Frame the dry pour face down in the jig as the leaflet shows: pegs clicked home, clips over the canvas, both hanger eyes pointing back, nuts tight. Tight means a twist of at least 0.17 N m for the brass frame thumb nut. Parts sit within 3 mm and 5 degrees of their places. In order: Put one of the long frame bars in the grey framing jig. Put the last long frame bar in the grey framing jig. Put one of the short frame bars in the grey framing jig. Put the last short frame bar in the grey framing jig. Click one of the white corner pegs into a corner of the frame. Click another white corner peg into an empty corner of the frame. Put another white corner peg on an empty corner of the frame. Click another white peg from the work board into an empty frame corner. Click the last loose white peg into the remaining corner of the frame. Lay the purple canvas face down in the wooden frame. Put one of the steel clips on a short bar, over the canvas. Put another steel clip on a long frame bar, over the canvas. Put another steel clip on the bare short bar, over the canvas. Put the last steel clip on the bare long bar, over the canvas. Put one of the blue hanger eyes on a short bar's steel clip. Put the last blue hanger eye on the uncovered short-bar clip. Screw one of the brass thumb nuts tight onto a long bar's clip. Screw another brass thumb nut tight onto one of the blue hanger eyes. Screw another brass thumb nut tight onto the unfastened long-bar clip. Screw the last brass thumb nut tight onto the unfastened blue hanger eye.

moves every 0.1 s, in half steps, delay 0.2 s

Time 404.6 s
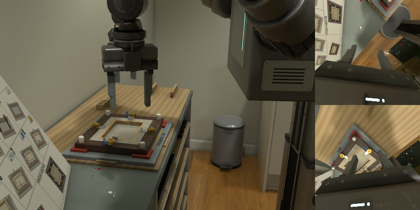C518 R471577543500600500574500567060e494485595 L483562430500600500598500522064e498469375

hold
hold
hold
hold
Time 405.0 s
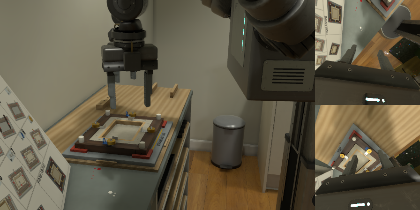C518 R471577543500600500574500567060e494485595 L483562430500600500598500522064e498469375

done
